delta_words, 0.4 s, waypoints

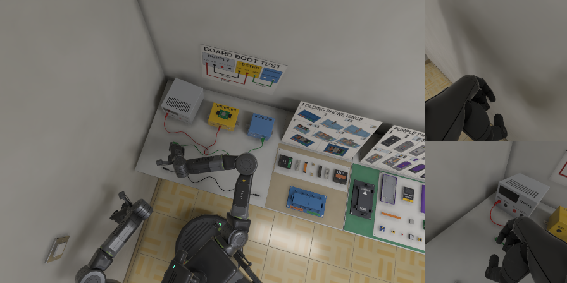R -231 1294 279, -41 91 0, 4 1 100, 12, tips 18 28 106, 18 66 108, 6 43 74, -10 40 66, -21 39 60. L -451 1237 -7, -35 87 36, 72 1 69, 14, tips 17 -26 107, 17 -67 108, 7 -43 74, -10 -40 66, -22 -39 60. Base. Camera 1416, 0 97 26, 100 0 0

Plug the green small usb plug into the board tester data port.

R right 20 down 90 away 82 cw 13 tipright 4t500500500i500500500m500500500r500501500l500500500 L right 0 open 1i500500500m500500500r500499499l500500500 B500500500
